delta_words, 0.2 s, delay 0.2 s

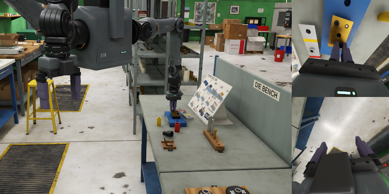R -233 250 773, 0 100 0, -61 0 -79, 94. L 202 655 1869, 0 100 0, -98 0 -20, 12. Base. Camera 730, 1 29 96, 100 -3 0

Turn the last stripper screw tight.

R right 0 L near 1 cw 28 open 15 B500500500
